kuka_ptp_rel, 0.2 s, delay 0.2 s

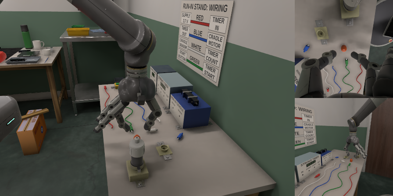R joints -70 43 -64 113 30 65 138, 517 171 851, 0 0 -100, -99 -11 0, 44, tips 0 -35 176, 30 125 157, 0 32 178, -30 124 157. Torso joints 671. Camera 541 -381 1221, 1 90 -44, 100 -1 2

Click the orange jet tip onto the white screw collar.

PTP_REL {A1 0.00, A2 0.05, A3 0.01, A4 -0.05, A5 -0.01, A6 0.03, A7 0.03}
GRIP(44.4)
